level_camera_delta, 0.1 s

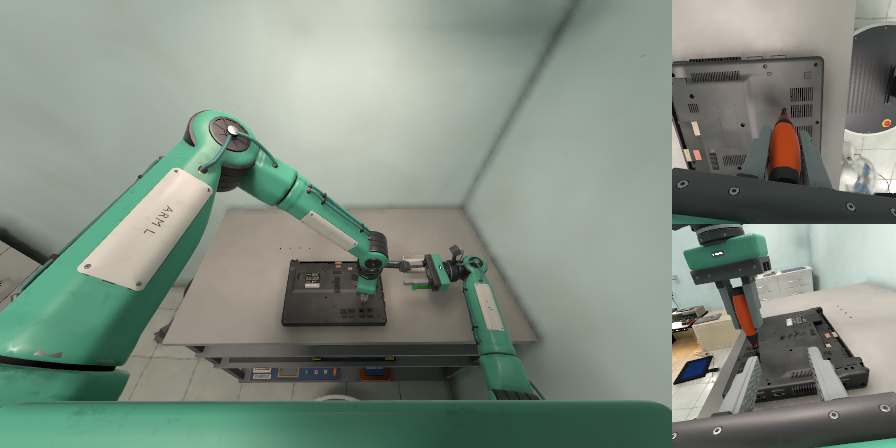R 227 642 391, -99 12 -1, -1 0 100, 50. L 90 638 328, 1 100 0, -22 0 -98, 26. Base. Head 0 46. Camera 760, 0 72 69, 100 0 0

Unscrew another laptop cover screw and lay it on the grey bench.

R502501500500500500500 L501498500500496501474 B500500500
